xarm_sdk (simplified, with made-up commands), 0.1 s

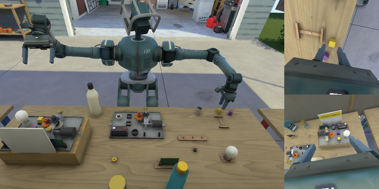R 426 -467 408, 72 7 -69, 10 -100 0, 110. L 342 566 70, 1 -1 -100, -100 4 -1, 39. Base. Camera 1108 22 743, -79 1 -61, 0 100 2
right.set_servo_cartesian([425.7, -467.4, 407.7, -179.7, -46.7, 5.3])
right.set_gripper_position(850)
left.set_servo_cartesian([341.7, 566.1, 70.2, -179.5, -0.7, -92.5])
left.set_gripper_position(298)
base.move(0.0, 0.0, 0.0)

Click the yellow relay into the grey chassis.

right.set_servo_cartesian([425.8, -467.4, 407.6, -179.7, -46.7, 5.3])
left.set_servo_cartesian([340.9, 565.4, 47.2, -179.5, -0.7, -92.7])
base.move(0.1, 0.1, 0.0)
